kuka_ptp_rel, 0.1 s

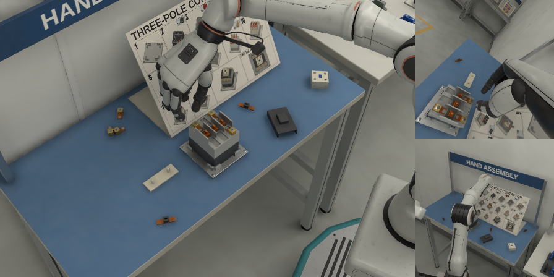R joints 3 16 83 13 80 -102, 655 100 146, 4 -2 -100, 42 91 0, 9, tips 22 45 177, 22 88 178, 9 62 106, -14 57 94, -30 55 84. Torso joints 337. Base. Camera 230 835 1115, 28 -55 -79, -89 -45 0

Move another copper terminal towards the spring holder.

PTP_REL {A1 -2.53, A2 -0.98, A3 2.53, A4 0.55, A5 -9.25, A6 6.14}
GRIP(8.8)
